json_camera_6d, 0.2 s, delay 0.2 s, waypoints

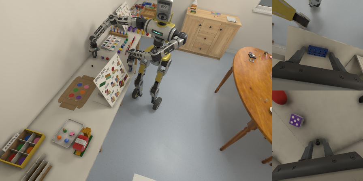R -469 -396 1770, -10 67 74, -55 58 -60, 32. L -61 -241 1694, -10 67 74, -18 72 -67, 79. Base. Camera 1892, 10 -67 -74
{"right": {"position": [-0.469, -0.396, 1.770], "rotation": [0.828, 0.467, -0.312, -0.552, 0.578, -0.601], "gripper": 0.032}, "left": {"position": [-0.061, -0.241, 1.694], "rotation": [0.978, 0.200, -0.052, -0.182, 0.716, -0.674], "gripper": 0.079}, "base": [0.000, 0.000, 0.000]}

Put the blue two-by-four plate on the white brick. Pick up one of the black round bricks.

{"right": {"position": [-0.469, -0.394, 1.772], "rotation": [0.828, 0.466, -0.312, -0.552, 0.577, -0.602], "gripper": 0.032}, "left": {"position": [-0.061, -0.240, 1.695], "rotation": [0.977, 0.205, -0.055, -0.188, 0.718, -0.671], "gripper": 0.079}, "base": [0.000, 0.000, 0.000]}
